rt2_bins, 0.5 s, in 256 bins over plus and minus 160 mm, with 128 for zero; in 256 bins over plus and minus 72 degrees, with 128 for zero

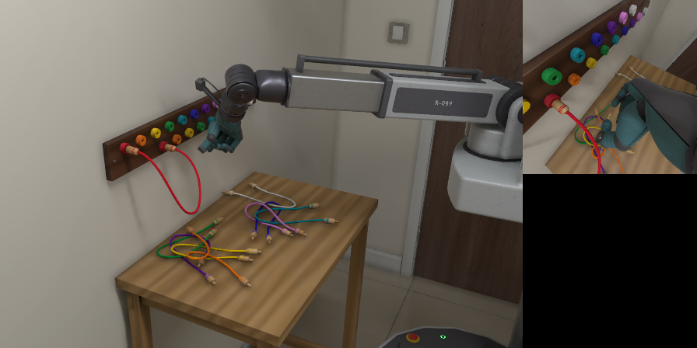R 706 381 265, 41 37 -83, 16 -93 -34, 13, tips 17 26 104, 17 70 105, 6 36 87, -9 32 78, -19 32 70. Base. Camera 68 1472 784, 37 -83 -42, -91 -41 1

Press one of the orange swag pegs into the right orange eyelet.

0 90 145 100 122 130 183 220 128 128 128 128 128 128 128 128 128 128 128 128 128 128 128 128 128 128
